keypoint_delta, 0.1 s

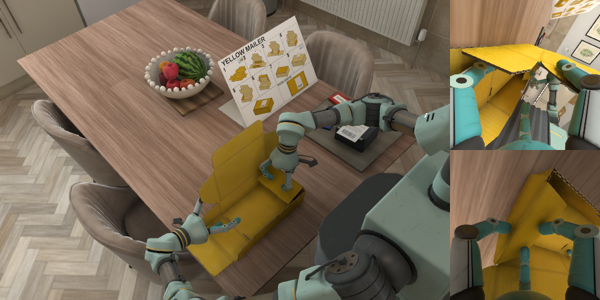R 88 1062 772, -13 98 -11, -73 -17 -66, 48, tips 0 -33 135, 28 16 133, -28 16 133. L -106 1054 651, 72 28 64, -39 -59 70, 112, tips 0 65 147, 54 -31 147, -56 -32 147. Base. Camera 1127, -7 75 66, 100 9 0

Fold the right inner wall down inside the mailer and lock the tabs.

R487505490520494518525511522t500502500i501499501m499500501 L498513500495483514510512485t500500500i536486485m500500500 B500500500
